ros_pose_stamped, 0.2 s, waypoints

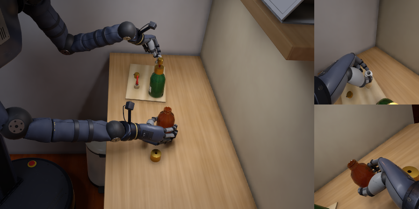R 648 213 60, 14 93 -34, 99 -15 0, 64, tips 15 7 125, 21 86 126, 4 86 125, -12 85 122, -27 85 109. L 485 528 145, 55 12 -83, 16 -99 -3, 8, tips 15 -30 125, 15 -62 126, 6 -44 75, -10 -40 66, -22 -39 60. Base. Camera 843 -598 865, -21 73 -65, 92 37 11
right_pose: {position: {x: 0.6482, y: 0.2130, z: 0.0604}, orientation: {x: -0.621, y: -0.533, z: -0.436, w: 0.375}}
right_gripper: {position: 0.0643}
right_thumb: {thumb_x: 0.0152, thumb_y: 0.0068, thumb_z: 0.1246}
right_index: {index_x: 0.0212, index_y: 0.0859, index_z: 0.1256}
right_middle: {middle_x: 0.0041, middle_y: 0.0863, middle_z: 0.1253}
right_ring: {ring_x: -0.0125, ring_y: 0.0851, ring_z: 0.1217}
right_little: {little_x: -0.0271, little_y: 0.0846, little_z: 0.1093}
left_pose: {position: {x: 0.4854, y: 0.5283, z: 0.1451}, orientation: {x: -0.952, y: -0.074, z: -0.293, w: 0.038}}
left_gripper: {position: 0.0080}
left_thumb: {thumb_x: 0.0154, thumb_y: -0.0299, thumb_z: 0.1247}
left_index: {index_x: 0.0152, index_y: -0.0623, index_z: 0.1257}
left_middle: {middle_x: 0.0062, middle_y: -0.0435, middle_z: 0.0747}
left_ring: {ring_x: -0.0096, ring_y: -0.0400, ring_z: 0.0665}
left_little: {little_x: -0.0215, little_y: -0.0391, little_z: 0.0599}
base: {forward: 0.0000, left: 0.0000, turn_left: 0.000}

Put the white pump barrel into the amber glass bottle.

right_pose: {position: {x: 0.6482, y: 0.2137, z: 0.0602}, orientation: {x: -0.621, y: -0.533, z: -0.435, w: 0.375}}
right_gripper: {position: 0.0479}
right_thumb: {thumb_x: 0.0152, thumb_y: 0.0058, thumb_z: 0.1246}
right_index: {index_x: 0.0212, index_y: 0.0849, index_z: 0.1256}
right_middle: {middle_x: 0.0041, middle_y: 0.0853, middle_z: 0.1253}
right_ring: {ring_x: -0.0125, ring_y: 0.0851, ring_z: 0.1207}
right_little: {little_x: -0.0276, little_y: 0.0833, little_z: 0.1096}
left_pose: {position: {x: 0.4859, y: 0.5284, z: 0.1443}, orientation: {x: -0.953, y: -0.074, z: -0.293, w: 0.037}}
left_gripper: {position: 0.0000}
left_thumb: {thumb_x: 0.0154, thumb_y: -0.0379, thumb_z: 0.1227}
left_index: {index_x: 0.0162, index_y: -0.0590, index_z: 0.1240}
left_middle: {middle_x: 0.0062, middle_y: -0.0435, middle_z: 0.0726}
left_ring: {ring_x: -0.0096, ring_y: -0.0400, ring_z: 0.0635}
left_little: {little_x: -0.0215, little_y: -0.0391, little_z: 0.0579}
